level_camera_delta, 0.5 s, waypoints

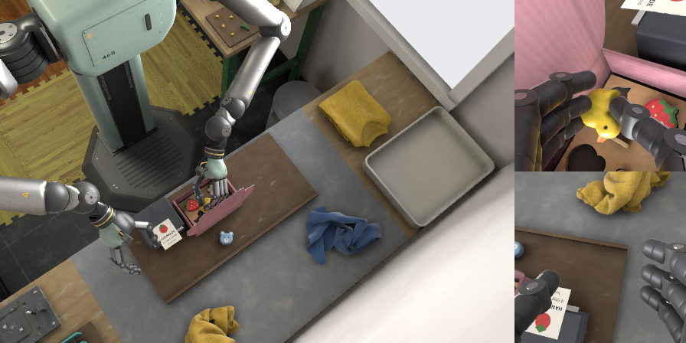R -166 1272 221, 57 70 -44, -61 0 -79, 70, tips 0 -44 145, 23 43 147, 0 43 146, -23 43 147. L -6 1394 403, -12 57 -81, -86 35 37, 14, tips 0 17 145, 23 -12 146, 0 -15 146, -23 -20 147. Base. Camera 1484, 10 93 34, 99 -11 0

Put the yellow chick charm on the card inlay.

R500500501500500500501t500500500i500500500m500500500r500500500 L486524473499500502486t500494498i500502500m500502500r500508498
